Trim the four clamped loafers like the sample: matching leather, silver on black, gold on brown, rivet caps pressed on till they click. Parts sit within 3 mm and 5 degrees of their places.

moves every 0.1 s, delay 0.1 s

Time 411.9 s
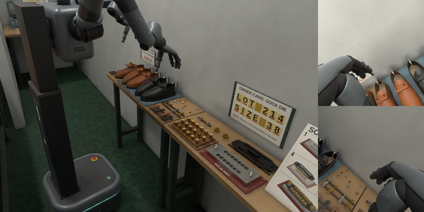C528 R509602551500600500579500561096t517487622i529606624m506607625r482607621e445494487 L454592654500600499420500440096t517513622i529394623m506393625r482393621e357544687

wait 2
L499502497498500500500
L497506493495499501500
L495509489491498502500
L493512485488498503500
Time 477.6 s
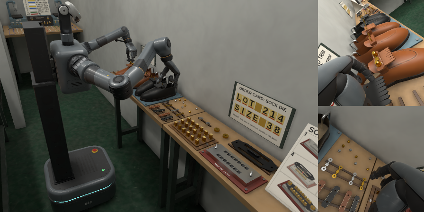C528 R513630561473592474590534525071t517487622i529605623m506544575r487541567e458607495 L448648730500600501436499577033t517488623i526422625m506455563r486457556e360625712

L535484463499499499500
L536492461
L536497459
L534498457
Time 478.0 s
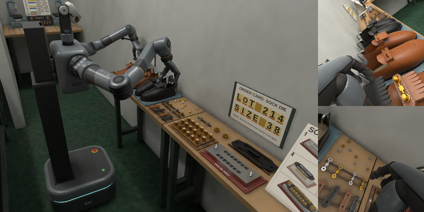C528 R513630561472592474590534525071t517487622i529605623m506544575r487541567e458607495 L461644716500600500436500577033t517488623i526422625m506455563r486457556e368626711

L531499456500499500500
L529499454
L527499453500499499500e519502492
L525499452
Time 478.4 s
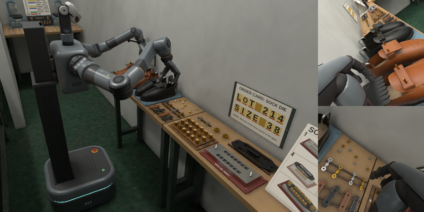C528 R513630561472592474590534525071t517487622i529605623m506544575r487541567e458607495 L477643694500600500435500576033t517488623i526422625m506455563r486457556e381627706

L523499451
L521499450499499499500
L520499449
L518499450
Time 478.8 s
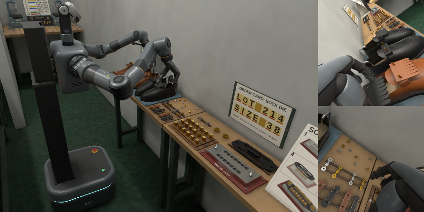C528 R513630561472592474590534525071t517487622i529605623m506544575r487541567e458607495 L486643673500600500434500575033t517488623i526422625m506455563r486457556e390629701

L516498452
L514499456
L512499462500499500500
L509499471
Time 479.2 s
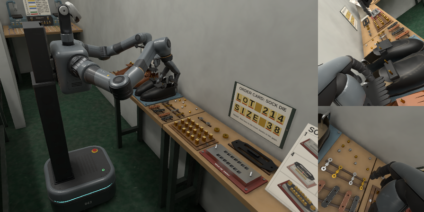C528 R513630561472592474590534525071t517487622i529605623m506544575r487541567e458607495 L492643656501600500434500575033t517488623i526422625m506455563r486457556e397629696

L506500479
L503500487
hold
L500500499
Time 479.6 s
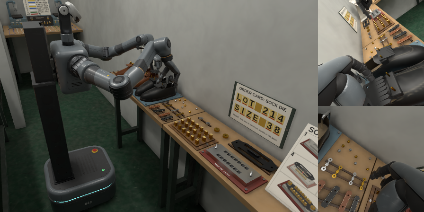C528 R513630561472592474590534525071t517487622i529605623m506544575r487541567e458607495 L495643648500600501433500574033t517488623i526422625m506455563r486457556e402629692

hold
hold
L497500495
L493501489500501499500
L490502484500502499500
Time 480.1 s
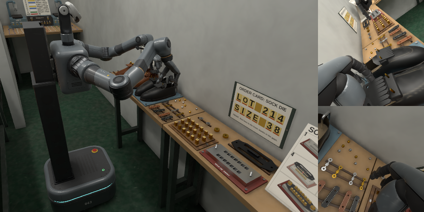C528 R513630561472592474590534525071t517487622i529605623m506544575r487541567e458607495 L494643646501600500433500574033t517488623i526422625m506455563r486457556e402629692

L489502482500502500500
L490503482
L491504483500501500500
L494506488
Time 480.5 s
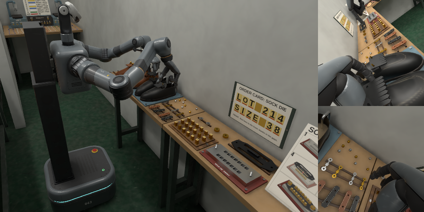C528 R513630561472592474590534525071t517487622i529605623m506544575r487541567e458607495 L490644639501600501435501576033t517488623i526422625m506455563r486457556e401631692

L496507494499501500500
L498505498
hold
hold
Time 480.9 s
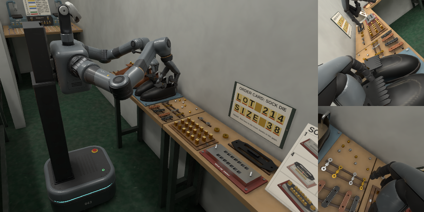C528 R513630561472592474590534525071t517487622i529605623m506544575r487541567e458607495 L488646636501600500436501577033t517488623i526422625m506455563r486457556e400633692

hold
L500503500
L500506500
L500507500
L500506500501500500500
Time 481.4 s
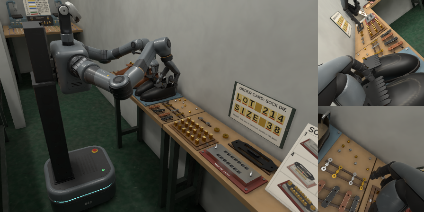C528 R513630561472592474590534525071t517487622i529605623m506544575r487541567e458607495 L488648636501600500436501577033t517488623i526422625m506455563r486457556e399634691

L500506500
L500506500
L500507501
L500506501
